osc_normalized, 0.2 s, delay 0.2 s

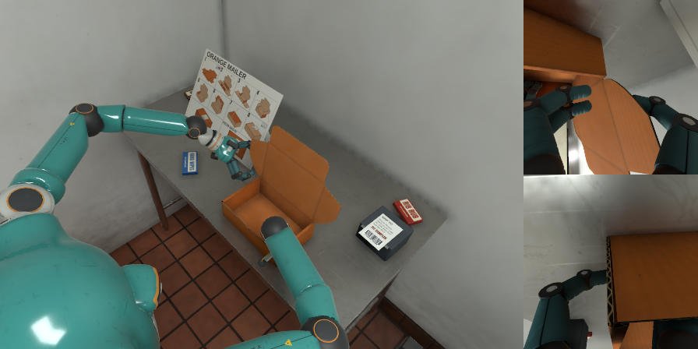R 541 -103 8, 30 4 -95, -2 100 3, 5, tips 0 -10 127, 12 12 129, -12 12 128. L 643 164 118, 51 -58 -64, 83 53 18, 49, tips 0 34 130, 12 -32 131, -12 -32 131. Base. Camera 115 -438 972, 46 49 -74, 74 -67 2

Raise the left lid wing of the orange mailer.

[0.000, 0.000, 0.000, 0.000, 0.000, 0.000, 1.00, 0.000, 0.000, 0.000, 0.000, 0.000, 0.000, 0.000, 0.000, 0.000, -0.153, -0.063, 0.003, 0.000, 0.000, 0.000, 0.23, 0.000, -0.007, -0.001, 0.000, 0.000, 0.000, 0.000, 0.000, 0.000, 0.000, 0.000, 0.000]
